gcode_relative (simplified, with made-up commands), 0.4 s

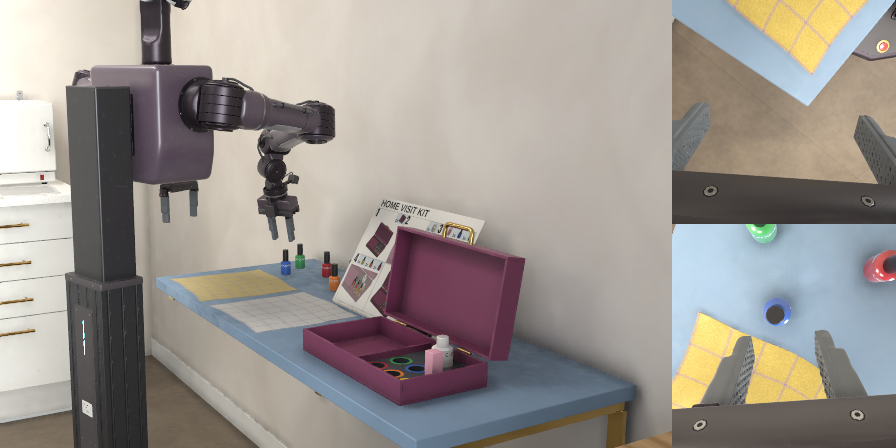R 512 73 119, 25 6 -97, 26 -97 0, 46. L 296 271 181, 0 -1 -100, -96 -27 0, 110. Base. Camera -1158 -1817 607, 70 70 -18, 71 -71 0

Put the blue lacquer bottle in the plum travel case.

T1 G91 G1 X6.3 Y7.8 Z-9.6 A0.1 B0.0 C0.5 S45.6
T2 G91 G1 X-0.1 Y-0.6 Z0.2
